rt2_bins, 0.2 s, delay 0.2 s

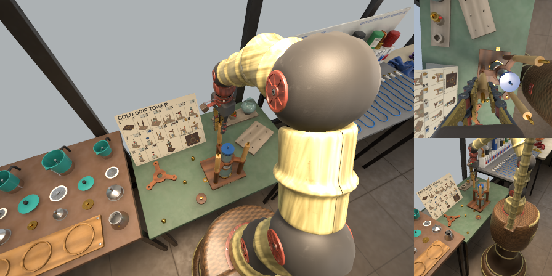R 491 -92 306, 0 0 -100, -99 -15 0, 20. Base. Head -23 55. Camera 42 163 961, 53 -22 -82, -39 -92 0

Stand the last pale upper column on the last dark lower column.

0 128 128 125 128 128 128 236 128 128 128 128 128
